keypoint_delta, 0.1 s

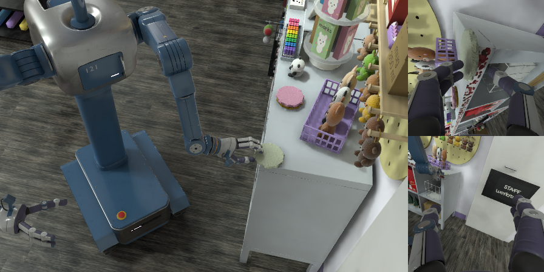R -397 1092 526, 99 14 0, 5 -34 -94, 126, tips 0 -75 146, 12 74 147, -12 74 147. L 198 1265 874, 92 38 5, -37 92 -13, 44, tips 0 31 145, 12 -30 147, -12 -31 147. Camera 2216, 1 80 60, 100 -1 0

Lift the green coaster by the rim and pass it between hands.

R500500500i500500500m500500500 L500504500511480507498497500t500495500i500505500m500507500
